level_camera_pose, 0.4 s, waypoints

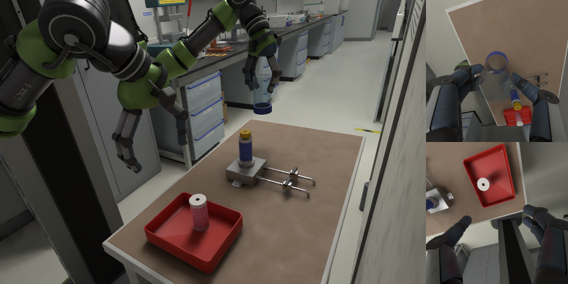R -120 222 406, 0 100 0, -71 0 -70, 89, tips 0 -54 146, 12 53 147, -12 53 147. L 124 219 736, 1 100 0, 61 -1 -80, 44, tips 0 31 145, 12 -31 146, -12 -31 146. Camera 410, -4 47 88, 100 9 0
R470555351500600500429500430089t500500500i500500500m500500500 L531555434501600500561499420044t500500500i500500500m500500500

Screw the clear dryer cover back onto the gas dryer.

R468555350499600500430499429090 L516546399500600500524500403029t500484496i500515497m500514497
